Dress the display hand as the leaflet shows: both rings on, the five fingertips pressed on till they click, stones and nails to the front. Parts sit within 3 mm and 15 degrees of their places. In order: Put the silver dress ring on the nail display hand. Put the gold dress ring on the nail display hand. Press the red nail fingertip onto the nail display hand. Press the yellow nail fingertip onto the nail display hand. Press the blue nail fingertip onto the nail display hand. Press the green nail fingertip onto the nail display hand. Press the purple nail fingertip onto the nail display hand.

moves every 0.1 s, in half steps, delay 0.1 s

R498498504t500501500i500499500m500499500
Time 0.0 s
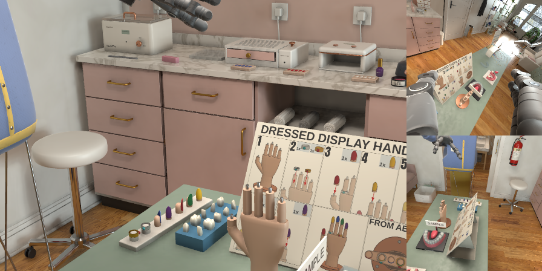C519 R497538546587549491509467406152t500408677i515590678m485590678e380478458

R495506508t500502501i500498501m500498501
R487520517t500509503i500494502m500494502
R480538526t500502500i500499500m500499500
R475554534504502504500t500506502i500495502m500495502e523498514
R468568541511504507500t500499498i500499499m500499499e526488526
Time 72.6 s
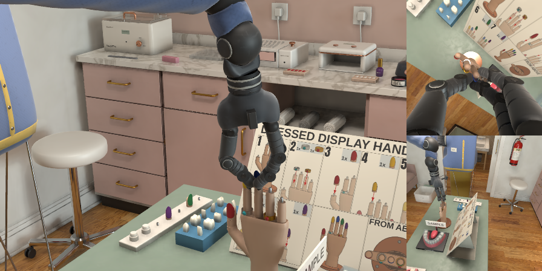C519 R521611521512599510599487510000t500486676i515518679m485501674e414507467

Rt500496500i500504499m500504500
Rt500490500i500507499m500516502
Rt500493500i500503499m500517503
Ri500500499m500514503
Ri500498500m500508502
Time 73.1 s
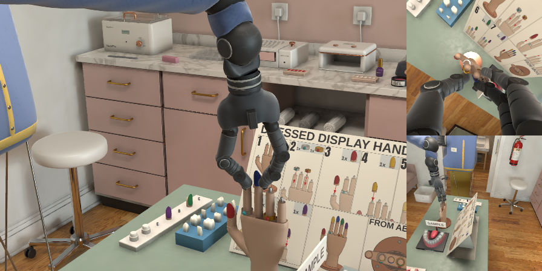C519 R521611521512599510599487510020t500477676i515524678m485516676e414507467

hold
hold
R498484502e503490506
R500468502
R500456504
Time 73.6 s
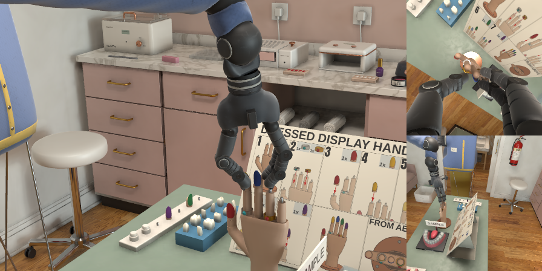C519 R521609521512599511599487510022t500477676i515522678m485521678e414505468

R497456506
R492456521
R486460541498498496500i500499500
R476482568493490487500t500503499i500497499m500498500e490484499
R464508588486482475500t500502500i500498500m500499500
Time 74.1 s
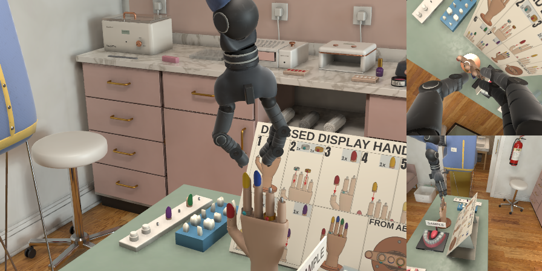C519 R520599527515598509598484512022t500477676i515522678m485521678e412499469

R460526596483472467500t500504499i500497499m500498500
R461534598481466466500t500499500i500501500m500501500
R462542596479462466500t500499500i500501500m500500501e508508503
R462546596477462466500t500499501e519510512
R462546594477462466500e527518516
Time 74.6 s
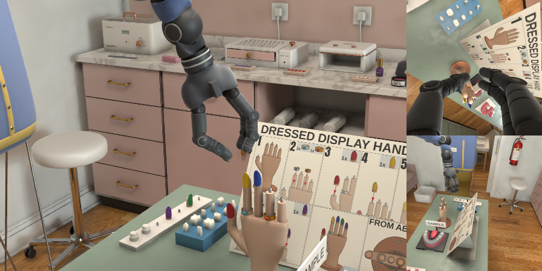C519 R510607551542591500582462543019t500479676i515520678m485520678e413499470

R462548594479460468500e534524521
R464546590482462479500
R464548590481462492500
R468548589483460510500
R472550589484460525500e553510560
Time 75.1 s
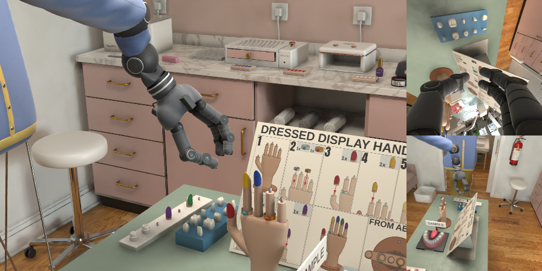C519 R501620575557582503553460575019t500479677i515520678m485520679e426504481

R474548587483462536500
R474550587484460542500
R474552587486460543500
R473554585486458541500
R475556581487462539500e561526603
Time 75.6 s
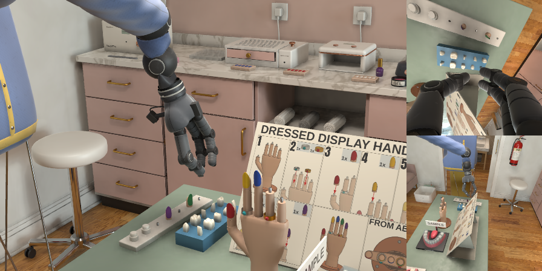C519 R493635598525597505530488595019t500479677i515520678m485520679e442507505

R477558576489468537500e558532605
R481558562492480527500e546538584
R484554546495488514500
R490538525499496506500
R493526513
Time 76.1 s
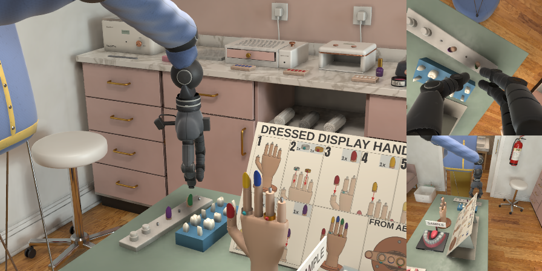C519 R488650613500600500510500599019t500479677i515520678m485520679e453515525

R496512504
hold
R500498500
hold
hold
hold
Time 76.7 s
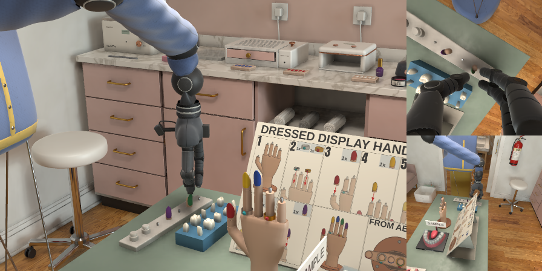C519 R487653614500600500511500599019t500479677i515520678m485520679e453517525

R498506502500498500500
R498516504500496500500
R498526504500496500500
R498530502
R498532502
R498528502
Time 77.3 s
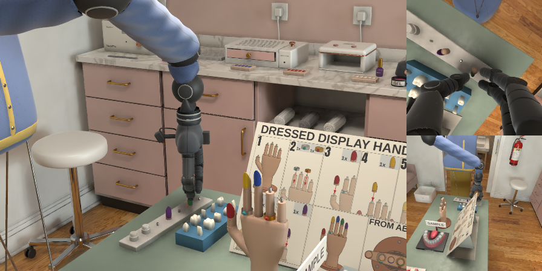C519 R487658614500600500508500600019t500479677i515520678m485520679e454521526

R496520502
R498512502
hold
R498500502
Rt500504500i500497500m500495499e500496504
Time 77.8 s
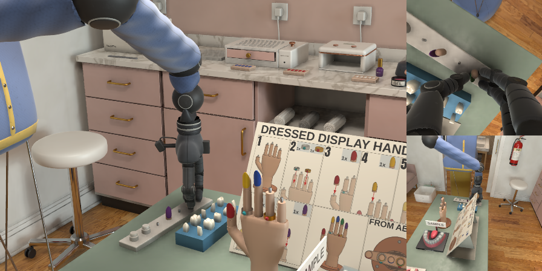C519 R487664614500600500508500600019t500479677i515520678m485520679e455525526

Rt500505500i500496500m500494499
R500498502500498500500t500505500i500496500m500494500
Rt500505500i500496500m500495500
Rt500501500i500496500m500495500
Rt500499500i500501500m500495500
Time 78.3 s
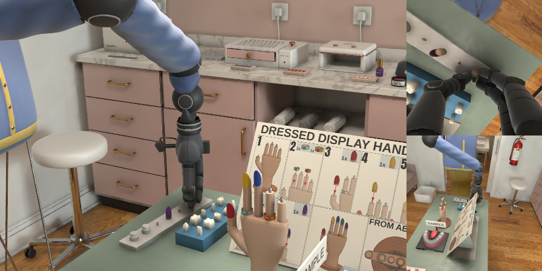C519 R487664614500600500508500600008t500484677i515517678m485513678e455524527

Ri500501500m500495500
Rt500503499i500498500m500500499
Rt500506498i500495499m500499499
R498498502
hold
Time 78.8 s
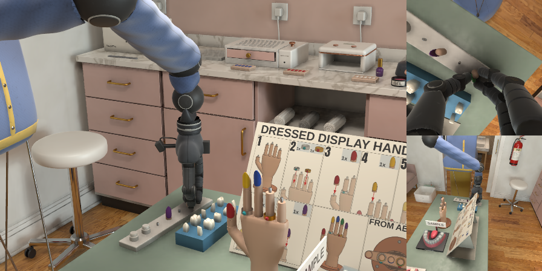C519 R487664614500600500508500600006t500485677i515516678m485509677e455524527

hold
R498492502
R498484502
R500474502
R498468502
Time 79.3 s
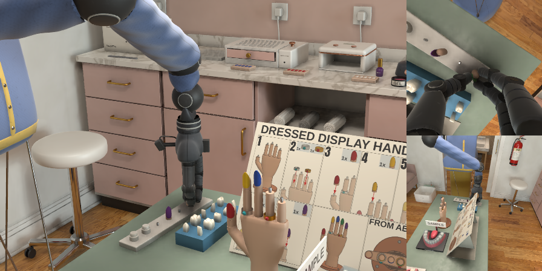C519 R487662614500600500508500600005t500485676i515517679m485509677e455523526

R498464502
R500464502
R500468502
R500476502
hold
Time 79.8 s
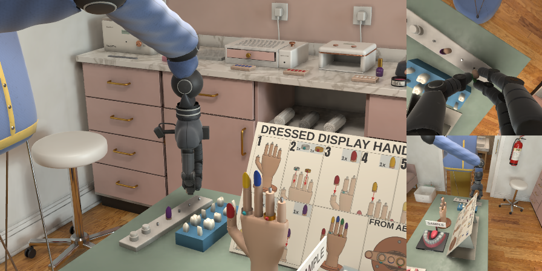C519 R487653614500600500508500600005t500485676i515517679m485508677e453517525

R498496502
hold
hold
R500482498t500505498i500493497m500498499
R503466492500502498500t500511495i500488495m500494497e489472487
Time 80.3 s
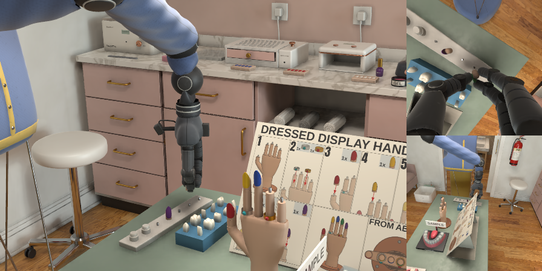C519 R487651614500600500508500600005t500485676i515516679m485508677e453516525

R510452475501504494500t500518492i500483493m500489495
R515446461503506490500t500519491i500482492m500489495
R521442440506514477500i500481492
R523442426507524467500t500517492i500479491
R525444417511530463500e438476395
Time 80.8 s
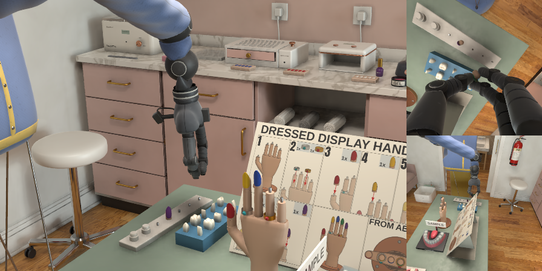C519 R492638601516599503518494598000t500488675i515517678m485500674e444507508

R527446417513534461500e435480397
R527448417512534459500
R527450419512534459500
R529450419513534463500
R531450419513534467500e444500431
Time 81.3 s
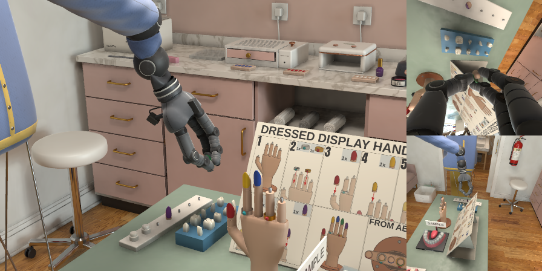C519 R500625581548588505539474588000t500488675i515517678m485500674e430503487

R533448417512534479500
R533446417511532489500
R533446419512532497500
R535446419514532503500e452486460
R535446421517532515500e457484468
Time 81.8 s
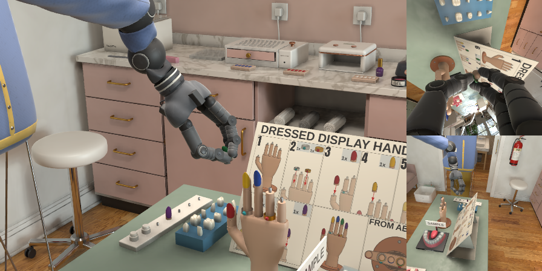C519 R510610556559581498562457566000t500488675i515517678m485500674e413500470

R537444416518532522500e464486475
R537446416521532528500e474492482
R539448414523532532500t500516493i500478491e485492491
R538452412523532534500
R540460412521530534500
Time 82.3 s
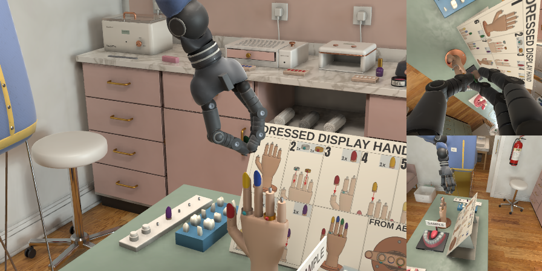C519 R520597532535594501587467536000t500488675i515517678m485500674e407496466

R539486414519526534500
R533516425517520531500
R522538452510512521500e536528519
R510546479503506512500
R502536496
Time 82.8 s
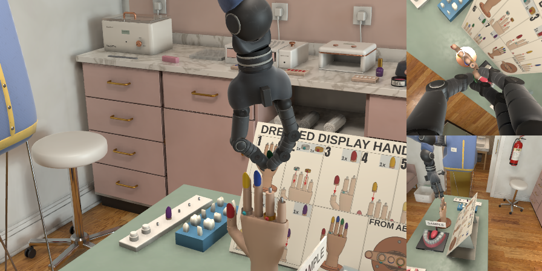C519 R527601516513599511597485519000t500488676i515517678m485500674e413501469

R498524502
R498512502
R498504504
hold
Ri500477490m500495498
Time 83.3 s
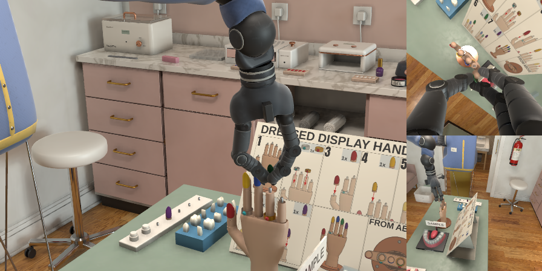C519 R527606515513599510597486518000t500488676i515517678m485500674e415504470

hold
hold
R497502510500498498500
R495506516500494498500
R495510516500492498500
R497510514
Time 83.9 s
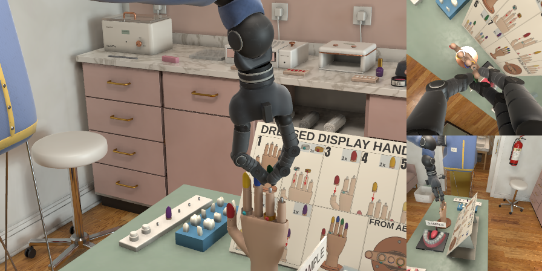C519 R527607517513599510597485521000t500488676i515517678m485500674e415505469

R499510508500498500500
R499510506500498500500
R498508504
R498508502
R498506502
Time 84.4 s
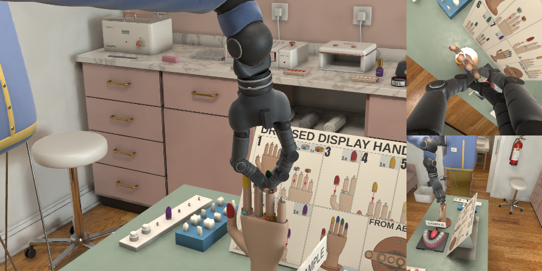C519 R527610518514599511596484523000t500488676i515517678m485500674e416507469

R498506502
R498506502
hold
Rt500515493i500476489
hold
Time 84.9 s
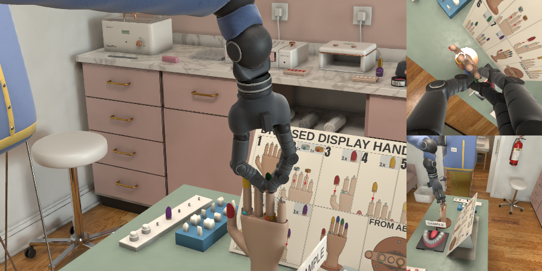C519 R526611518514598511596484523000t500488676i515517678m485500674e416508469

hold
R498506502
R498508502
R498512502
R500514502
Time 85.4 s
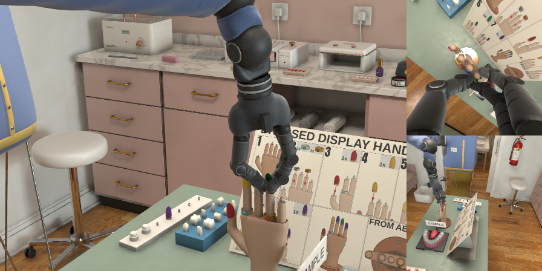C519 R526612518514598511596484523000t500488676i515517678m485500674e416508468

R500514502
R498514502
R498510502
Re507500505
hold
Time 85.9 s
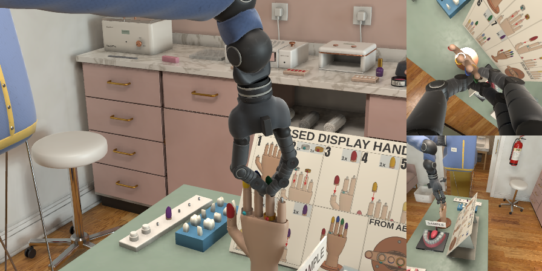C519 R526613518514598511596484523000t500488675i515517678m485500674e416508469

hold
R498498502
R498492502
R498492502
hold
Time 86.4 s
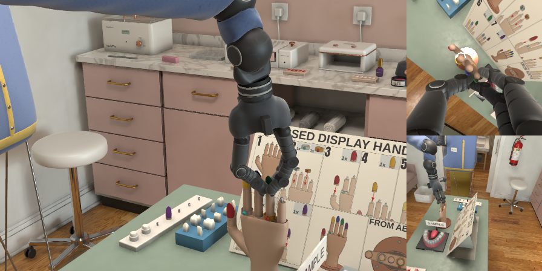C519 R527613518514598511596484523000t500488676i515517678m485500674e416507469

R498492504
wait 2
R498496502
R498498502t500511495i500482492m500496498
Rt500504499i500494498m500499500
Rt500499500i500501500m500501500
Rt500498500i500502500m500502500
Rt500497500i500503500m500503500
Rt500496500i500503500m500505500
